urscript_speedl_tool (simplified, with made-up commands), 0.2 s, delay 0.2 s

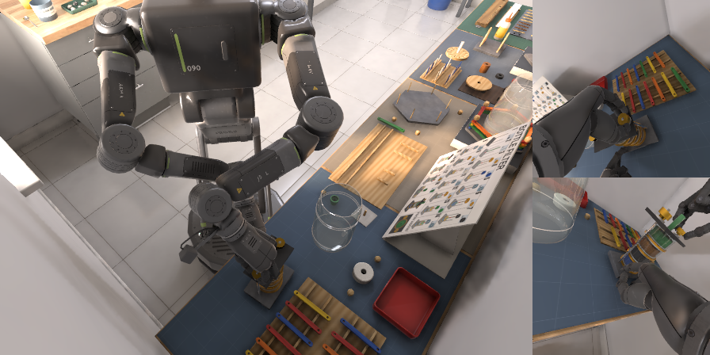R -36 883 431, 7 98 -19, 29 -20 -93, 0, tips 32 78 95, 29 110 121, 6 40 64, -10 37 59, -22 37 54. L -36 721 280, 0 100 0, -87 0 50, 19, tips 15 -31 124, 24 -63 125, 7 -65 125, -10 -43 56, -22 -42 51. Base. Camera 893, -1 79 61, 100 2 0

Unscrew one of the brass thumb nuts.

right: speedl(in_tool([0.002, -0.001, 0.000, 0.00, 0.00, 0.00]), a=5)
right: rq_move(255)
right: set_thumb([0.000, 0.000, 0.000])
right: set_index([0.000, 0.000, 0.000])
right: set_middle([0.000, 0.000, 0.000])
right: set_ring([0.000, 0.000, 0.000])
right: set_little([0.000, 0.000, 0.000])
left: speedl(in_tool([-0.002, 0.000, -0.001, -0.01, 0.02, -0.01]), a=5)
left: rq_move(246)
left: set_thumb([0.005, -0.020, -0.005])
left: set_index([0.000, 0.008, -0.007])
left: set_middle([0.000, 0.005, -0.005])
left: set_ring([0.000, 0.000, 0.000])
left: set_little([0.000, 0.000, 0.000])
set_base([0.000, 0.000, 0.00])
